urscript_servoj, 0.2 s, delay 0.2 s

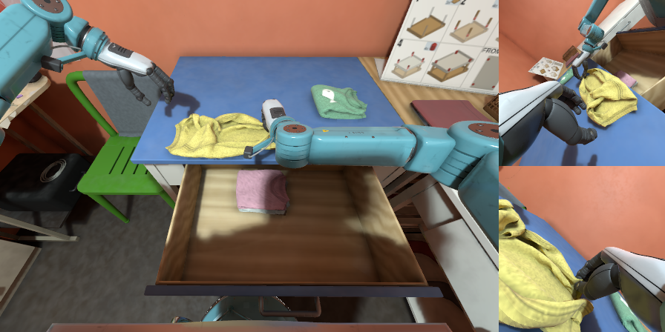R joints 91 28 -94 111 4 -79 91, 636 -53 809, 51 4 -86, 86 7 51, 0, tips 15 45 122, 22 54 125, 5 53 124. L joints 98 38 -62 54 114 -89 -70, 644 248 887, 1 -14 -99, -6 99 -14, 42, tips 15 -18 124, 22 -76 125, 4 -76 126. Torso joints 141. Base. Head 0 55. Camera 219 0 1180, 57 0 -82, 0 -100 0
servoj([1.5872, 0.4857, -1.6362, 1.9361, 0.0702, -1.3718, 1.5857]) # right
rq_move(255) # right
set_thumb([0.015, 0.045, 0.122]) # right
set_index([0.022, 0.054, 0.125]) # right
set_middle([0.005, 0.053, 0.124]) # right
servoj([1.7146, 0.6653, -1.0861, 0.9343, 1.9877, -1.5539, -1.2249]) # left
rq_move(142) # left
set_thumb([0.015, -0.018, 0.124]) # left
set_index([0.022, -0.076, 0.125]) # left
set_middle([0.004, -0.076, 0.126]) # left
set_torso([0.141])
set_base([0.000, 0.000, 0.0000])
set_head([-0.0010, 0.9586])

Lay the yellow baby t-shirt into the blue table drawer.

servoj([1.5867, 0.4871, -1.6650, 1.9383, 0.0382, -1.3722, 1.6150]) # right
set_thumb([0.019, 0.073, 0.107]) # right
set_index([0.019, 0.033, 0.115]) # right
set_middle([0.005, 0.043, 0.119]) # right
servoj([1.7119, 0.6621, -1.0874, 0.9279, 1.9869, -1.5532, -1.2295]) # left
set_index([0.021, -0.076, 0.125]) # left
set_torso([0.142])
set_head([-0.0021, 0.9584])
